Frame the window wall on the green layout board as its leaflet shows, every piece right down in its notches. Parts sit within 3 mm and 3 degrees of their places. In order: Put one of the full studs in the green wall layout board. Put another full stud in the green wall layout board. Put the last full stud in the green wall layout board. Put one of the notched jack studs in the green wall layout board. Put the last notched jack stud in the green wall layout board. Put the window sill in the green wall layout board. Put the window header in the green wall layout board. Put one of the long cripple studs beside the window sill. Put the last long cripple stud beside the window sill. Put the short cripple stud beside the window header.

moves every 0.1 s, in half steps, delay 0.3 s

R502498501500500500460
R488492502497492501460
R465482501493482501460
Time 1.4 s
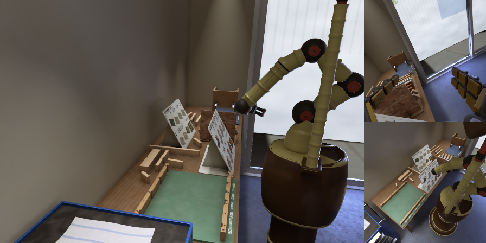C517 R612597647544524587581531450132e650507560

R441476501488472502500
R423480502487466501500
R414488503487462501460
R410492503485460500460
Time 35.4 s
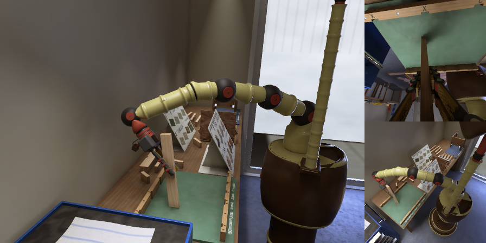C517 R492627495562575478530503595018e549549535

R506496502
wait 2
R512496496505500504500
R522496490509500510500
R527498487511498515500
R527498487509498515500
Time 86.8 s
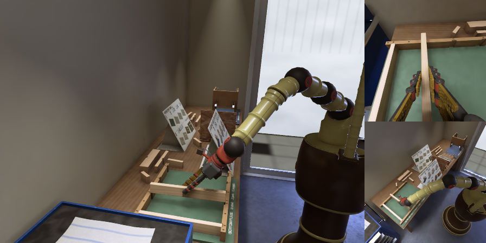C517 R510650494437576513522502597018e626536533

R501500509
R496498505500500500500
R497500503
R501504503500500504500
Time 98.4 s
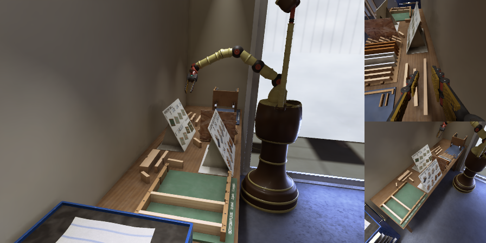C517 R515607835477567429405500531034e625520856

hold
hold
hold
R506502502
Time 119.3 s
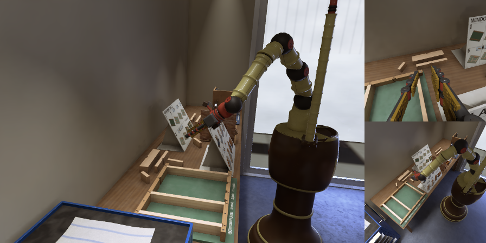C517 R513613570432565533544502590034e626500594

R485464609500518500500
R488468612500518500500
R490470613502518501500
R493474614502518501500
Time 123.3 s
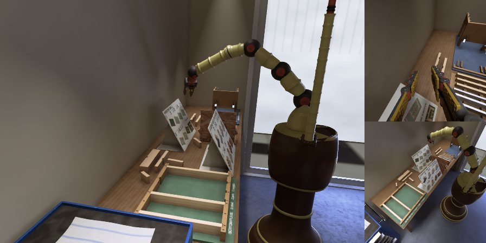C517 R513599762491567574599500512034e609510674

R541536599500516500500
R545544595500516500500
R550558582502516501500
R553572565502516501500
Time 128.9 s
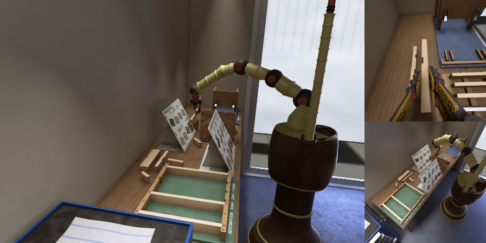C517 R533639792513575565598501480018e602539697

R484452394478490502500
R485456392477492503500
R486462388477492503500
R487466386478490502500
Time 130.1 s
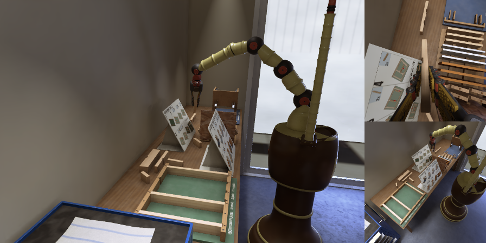C517 R525612726499597526600500502018e615503671

R491478386477490499500
R490480383477488499500
R490480383477490499500
R492482384476490496500
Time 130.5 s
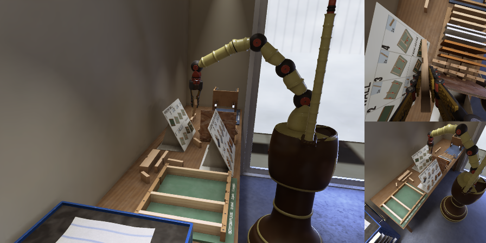C517 R523608703498599511600501509018e617499664

R494482385476490496500
R491482386476490496500
R492482384476490496500
R493482382476490496500
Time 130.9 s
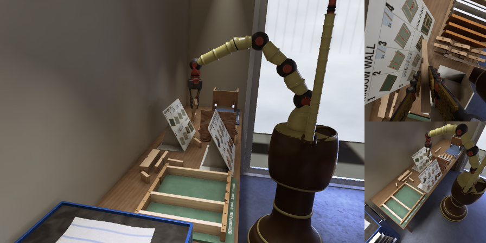C517 R521605682500600498599501515018e617497660

R495484383478488495500
R495486383478490495500
R495486383476490494500
R495486383476490494500
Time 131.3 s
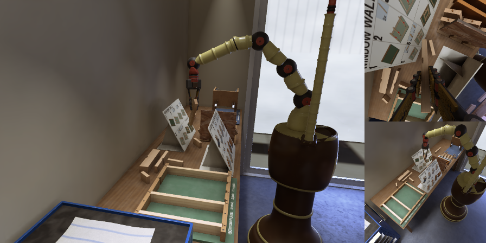C517 R519602659503598482598501522018e616497654

R497486384476490494500
R497488384476490494500
R499488383477490493500
R499488383477490493500
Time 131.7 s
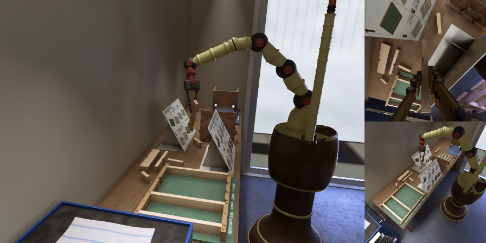C517 R518599632510594467595501530018e612500647

R499490383477490493500
R501492383477490493500
R504494382478490491500
R507498386478490491500
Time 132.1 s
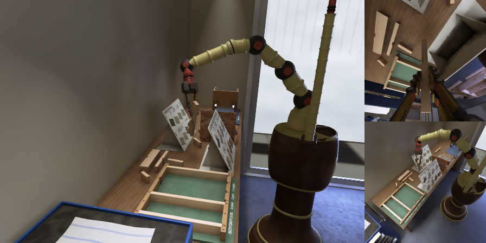C517 R518597609517587455593501537018e607504640

R512506392480490492500
R518512406482492492500
R523520436485494494500
R525522467489496495500
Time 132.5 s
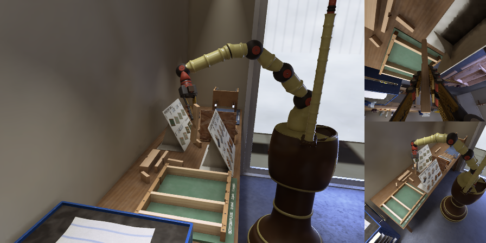C517 R518597588525580446590500543018e603509635

R519514491493498497500
hold
hold
R503498499
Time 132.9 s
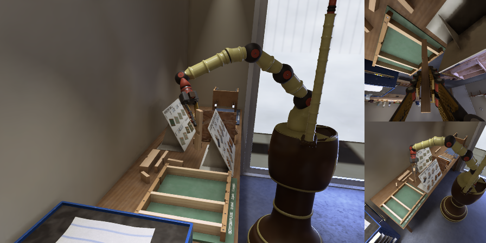C517 R522601577531574440589501547018e600513630

hold
hold
hold
R505496504
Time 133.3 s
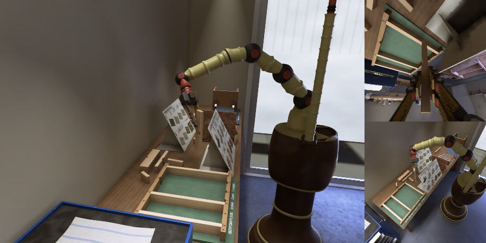C517 R522602576531573440588501547018e600513630

hold
R506496502
hold
hold
hold
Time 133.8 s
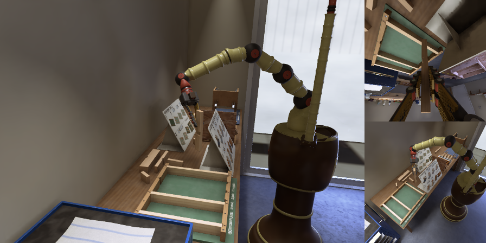C517 R523602577531573440588501547018e600513630

B499502500
B497509500
B495518500
B492527500
B489534500
B487541500
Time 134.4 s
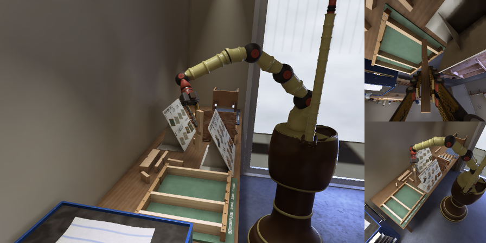C517 R522601575531573439589501547018e599513626

B486545500
B485547500
B485547500
B486545500
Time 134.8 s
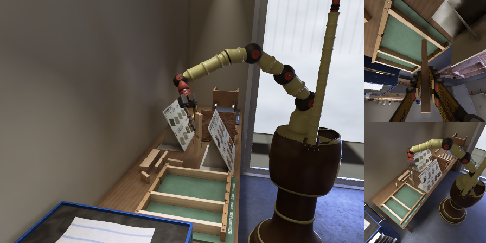C517 R520602559531573440588501547018e596513610

B488540500
B490533500
B492525500
B495516500
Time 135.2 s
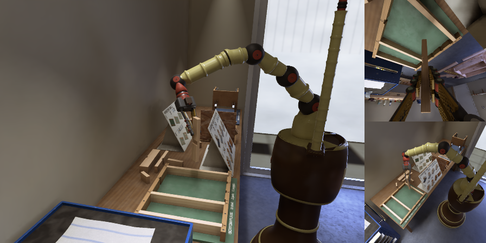C517 R516602540531573440588500547018e593513592

hold
hold
hold
hold
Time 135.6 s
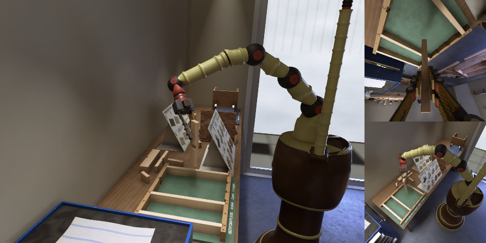C517 R514602531531573440588500547018e592513585

hold
hold
hold
hold
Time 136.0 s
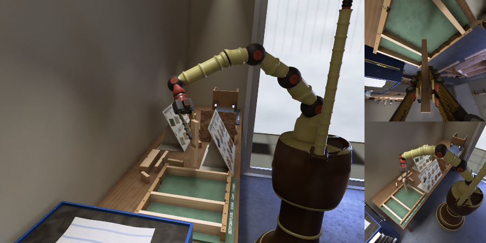C517 R514602532531573440589501547018e591513585

R503524499
R502556494
R503584493
R502586494
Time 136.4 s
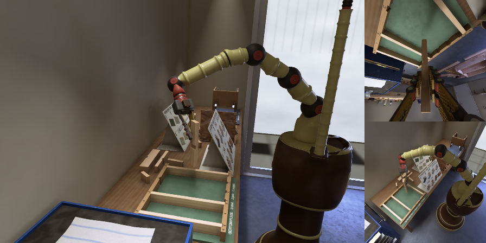C517 R514602531531573440588501547018e591514585

R503574499499500502500
R504558500
R504542502
R506538502
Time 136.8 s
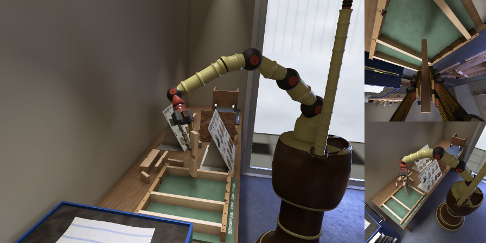C517 R514617530532573440588500547018e587520584

R504530502
R504520502
hold
hold
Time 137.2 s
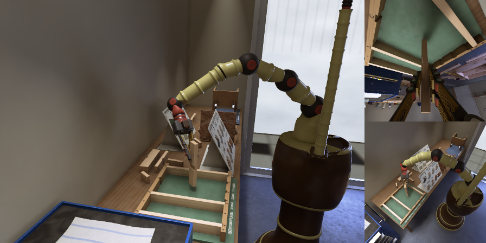C517 R514629530531573440588501547018e584526583

hold
hold
hold
R503500499
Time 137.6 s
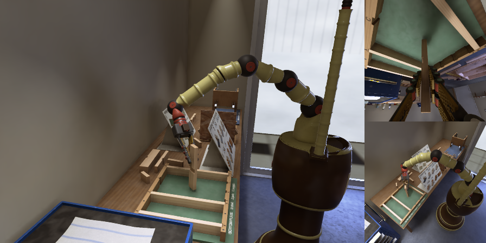C517 R514631530531573440588501547018e584526583

R501504498
R501506498
R502506501
R504504502
